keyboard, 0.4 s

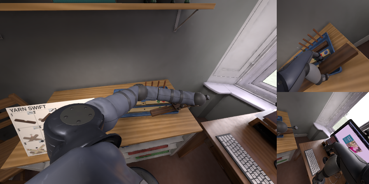R 448 231 72, 0 100 0, 67 0 74, 96, tips 15 -12 123, 21 106 124, 4 106 125, -13 107 122, -28 104 102. L 279 557 425, -9 100 -1, 28 2 -96, 38, tips 15 -21 124, 23 -74 125, 6 -74 125, -10 -43 56, -22 -41 51. Base. Head 46 44. Camera 638, 0 69 72, 100 0 0

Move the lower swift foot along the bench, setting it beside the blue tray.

R> f1 L> d69 f19 s35 e9 x15
